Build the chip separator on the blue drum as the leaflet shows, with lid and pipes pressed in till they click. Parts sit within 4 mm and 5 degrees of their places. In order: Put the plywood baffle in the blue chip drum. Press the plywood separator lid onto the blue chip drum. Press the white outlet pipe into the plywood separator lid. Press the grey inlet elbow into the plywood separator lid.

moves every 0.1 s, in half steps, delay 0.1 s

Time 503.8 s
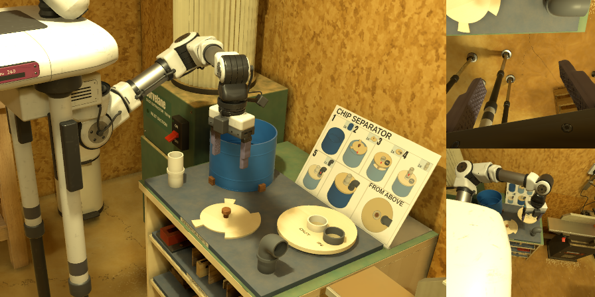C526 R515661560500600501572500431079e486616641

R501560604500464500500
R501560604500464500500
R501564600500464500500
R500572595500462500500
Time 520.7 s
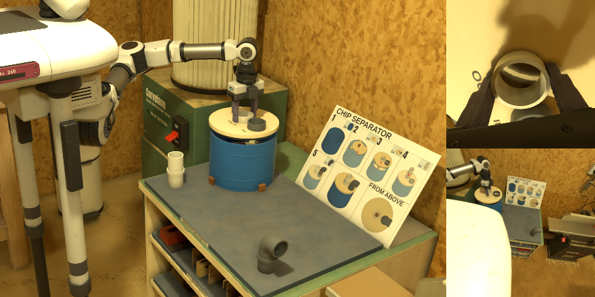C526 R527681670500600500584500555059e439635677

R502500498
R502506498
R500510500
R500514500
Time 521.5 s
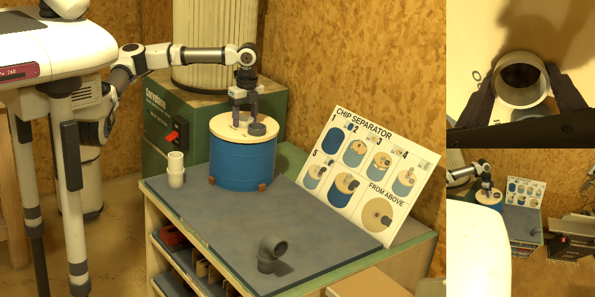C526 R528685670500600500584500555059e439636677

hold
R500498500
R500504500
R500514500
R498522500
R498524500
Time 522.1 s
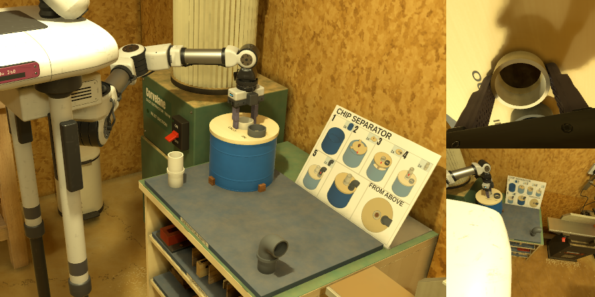C526 R528687670500600500584500555059e439637677

R500528500
R500532500
R500532500
hold
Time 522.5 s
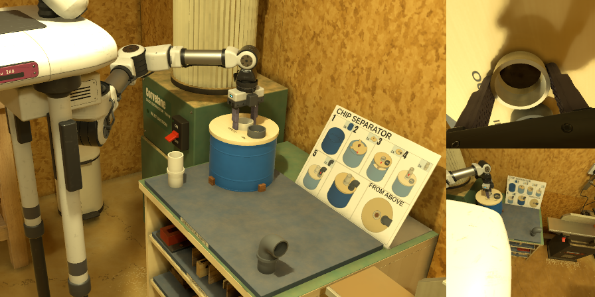C526 R528687670500600500584500555059e439638677

hold
R500518500
R500506500
R500498500
R500494500
R500492500
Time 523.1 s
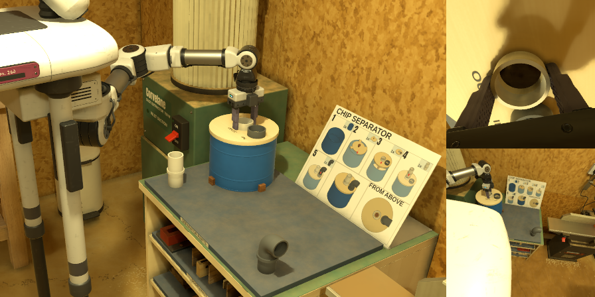C526 R528687670499600500584500555059e439638677

hold
hold
R500496500
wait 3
R500498500500500500512
hold
hold
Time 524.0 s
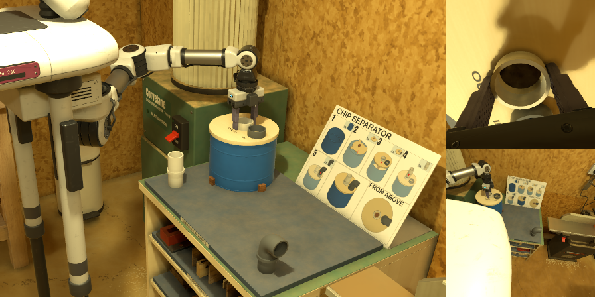C526 R528687670499600500584500555059e439637677

hold
hold
R498502500
R498496500500500500517
R500478500
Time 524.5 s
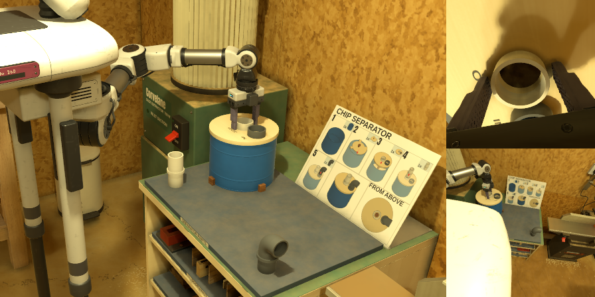C526 R528687670499600500584500555071e439637677

R494456497
R479438492
R456440485
R429460475
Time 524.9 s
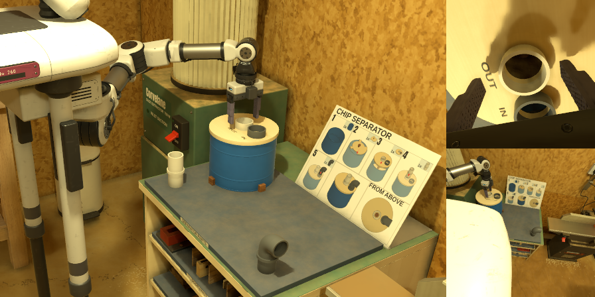C526 R526680669500600500584500555088e437633677

R408484470
R398496467500500500500
R398502465500500500492
R400510464
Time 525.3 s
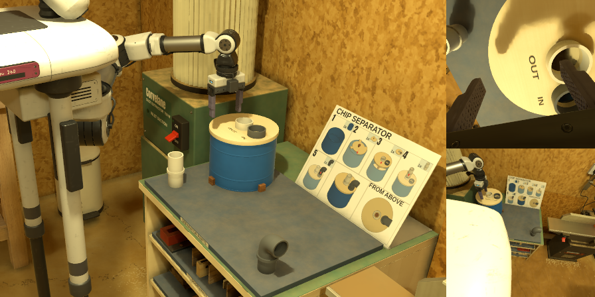C526 R509674664500600501584499555088e422630677

R402520464
R404530466
R408544468
R417560473
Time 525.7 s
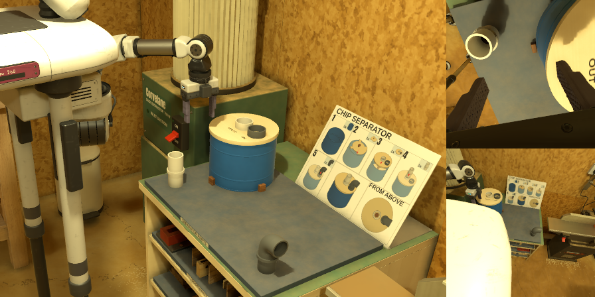C526 R489678657500600501584499555080e402633676

R431572477
R452580483
R471576489
R487560495
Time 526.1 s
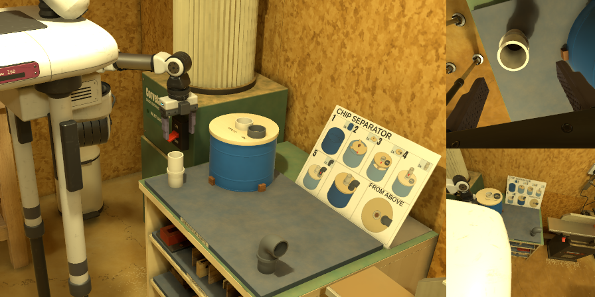C526 R475691652500600501584499555080e388641673

R496538500
R500518500
hold
hold
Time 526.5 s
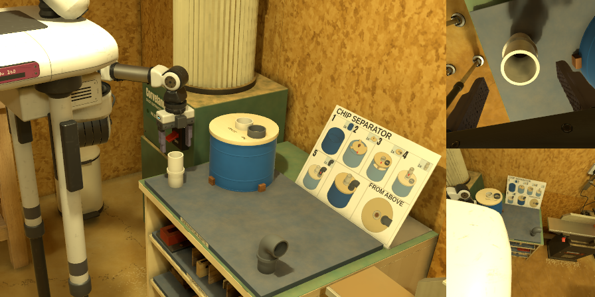C526 R473700651500600500584500555080e386645673

hold
R500518500
R500538498
R500560496
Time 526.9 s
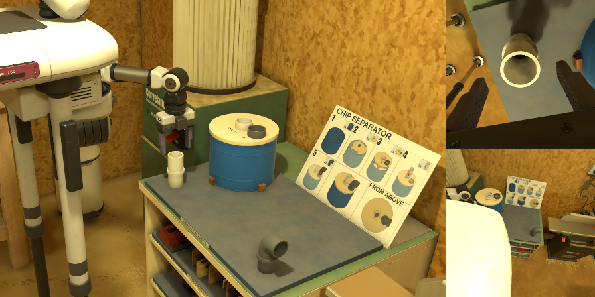C526 R473702651500600500584500555080e386646673

R500572498500500500490
R500566500
R500548500e498532502
R500524500
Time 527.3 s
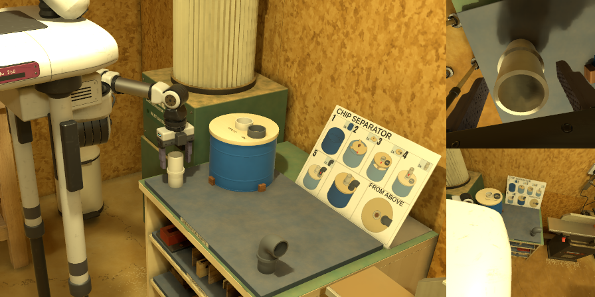C526 R473715651500600500584500555080e387652674

hold
hold
R500500500500500500460
R500500500500500500460
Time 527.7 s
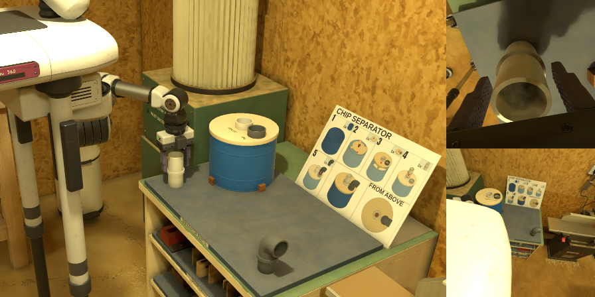C526 R473717651500600500584500555063e387655674

R500502500500500500460
R500502500500500500490
R500502500500500500490
R500502500500500500490
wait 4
R500482500
R500460500
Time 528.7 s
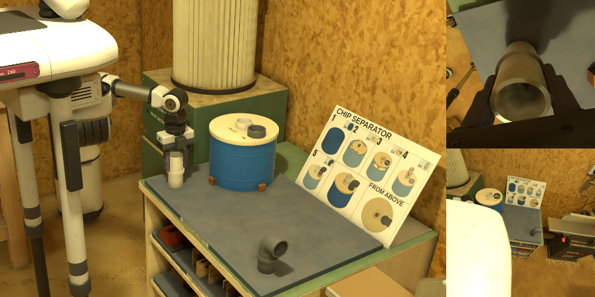C526 R473717651500600500584500555049e387655674

R500428500
R504404502
R515390504
R525388507
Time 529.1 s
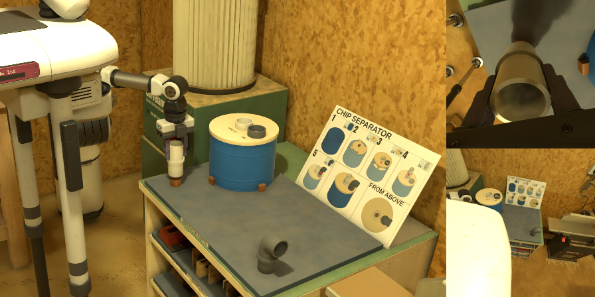C526 R474704651500600501584500555049e387648673

R535390510
R542390514
R548392515
R554398518
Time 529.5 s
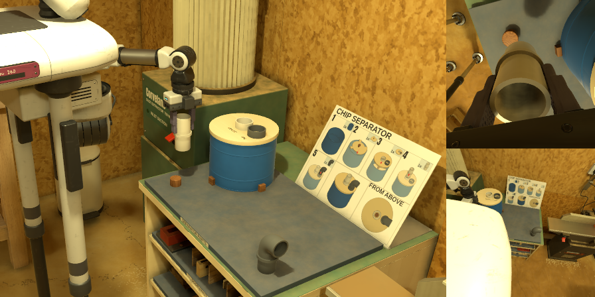C526 R480682653500600500584500555049e394636674

R565408521
R577420526
R592440532
R600460536500500498500
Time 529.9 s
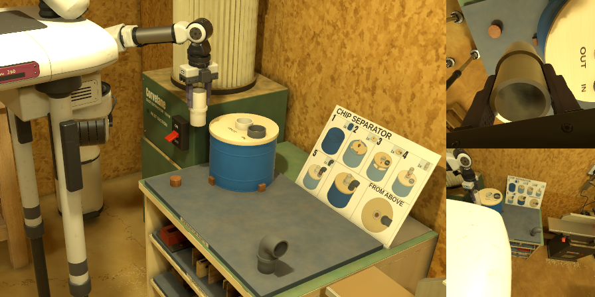C526 R493663657499600500584501555049e408625675

R607480539
R609494539
R605508537
R594518532
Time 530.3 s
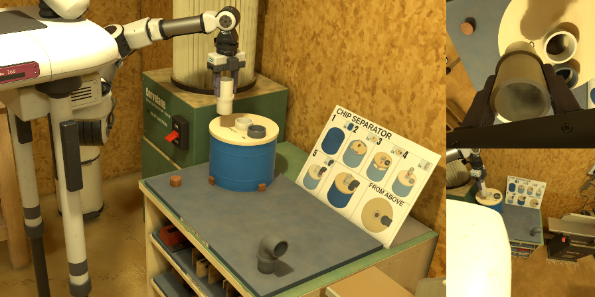C526 R514657665500600499584501555049e428622674

R563528523
R532534513
R509526507
hold
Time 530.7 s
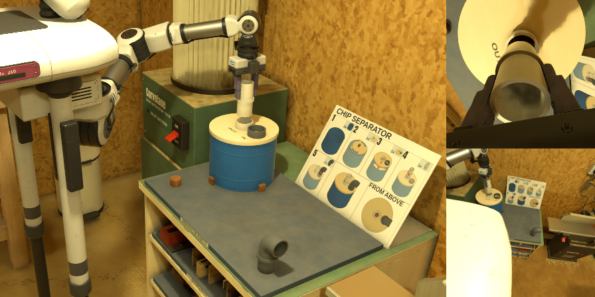C526 R528662670500600500584500555049e440625673

R500502500
hold
hold
hold
R500502502500500502500
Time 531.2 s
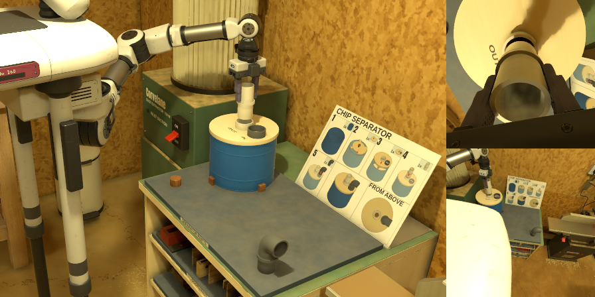C526 R528663670500600500584500555049e440625673

R500508502
R500516500
R500520500
R498520500
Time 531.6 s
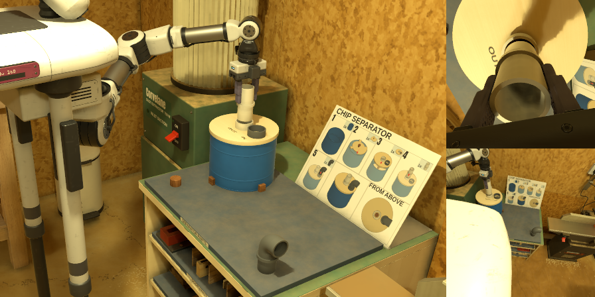C526 R528665670499600500584500555049e441626674

R498512500
hold
R500500500
hold
R500502500
R500512500
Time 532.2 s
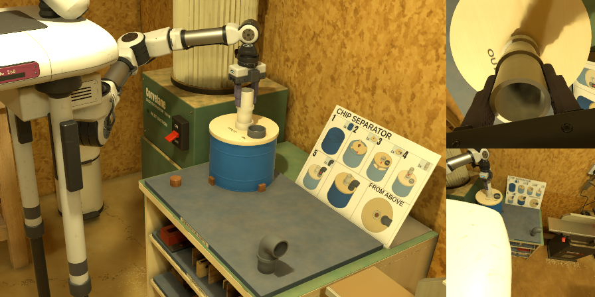C526 R528668670499600500584500555049e440627674

R500526500
R500534500
R502534500
R500532500
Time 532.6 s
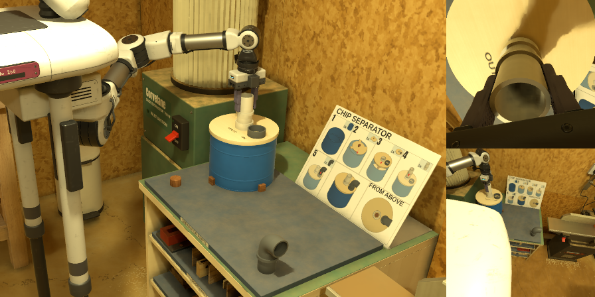C526 R528673670499600500584501555049e440629675

R500534500
R500534500
R500532500
R500524500
